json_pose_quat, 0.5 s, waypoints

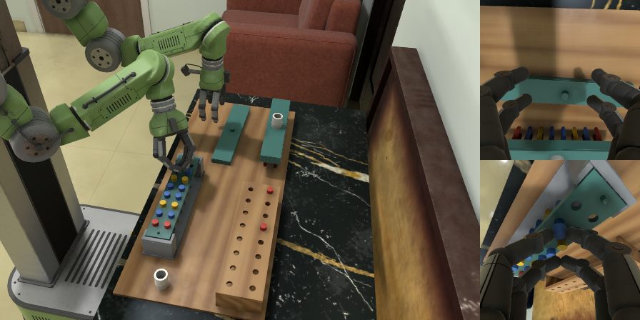R 395 -33 822, 28 -32 -90, 77 64 0, 11, tips 18 -13 146, 18 14 146, -18 7 144, -18 -7 144. L 426 223 823, 0 0 -100, 0 100 0, 71, tips 18 43 146, 18 -43 146, -18 -43 146, -18 43 146. Base. Camera 668 -792 1597, -11 72 -69, 98 18 4
{"right": {"position": [0.395, -0.033, 0.822], "rotation": [0.199, 0.414, 0.884, -0.091], "gripper": 0.011, "thumb": [0.018, -0.013, 0.146], "index": [0.018, 0.014, 0.146], "middle": [-0.018, 0.007, 0.144], "ring": [-0.018, -0.007, 0.144]}, "left": {"position": [0.426, 0.223, 0.823], "rotation": [0.001, 0.000, -1.000, -0.001], "gripper": 0.071, "thumb": [0.018, 0.043, 0.146], "index": [0.018, -0.043, 0.146], "middle": [-0.018, -0.043, 0.146], "ring": [-0.018, 0.043, 0.146]}, "base": [0.000, 0.000, 0.000]}

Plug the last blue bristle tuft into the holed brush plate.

{"right": {"position": [0.395, -0.034, 0.814], "rotation": [0.199, 0.413, 0.884, -0.089], "gripper": 0.000, "thumb": [0.018, -0.006, 0.143], "index": [0.018, 0.004, 0.143], "middle": [-0.018, 0.005, 0.143], "ring": [-0.018, -0.005, 0.143]}, "left": {"position": [0.426, 0.224, 0.823], "thumb": [0.018, 0.044, 0.146], "middle": [-0.018, -0.044, 0.146], "ring": [-0.018, 0.044, 0.146]}}
